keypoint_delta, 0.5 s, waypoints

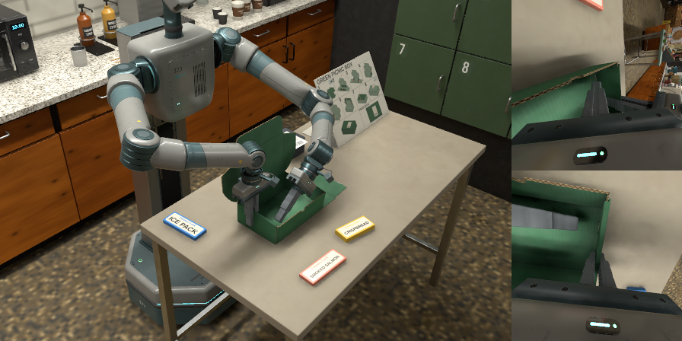R -5 1116 1311, 0 100 0, -67 0 -74, 9. L 87 1103 1309, -53 63 -57, -42 -78 -46, 0. Base. Camera 1155, 0 57 82, 100 -1 0

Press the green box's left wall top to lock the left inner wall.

R500499500494501493506501505 L474539472497485493495487491 B500500500
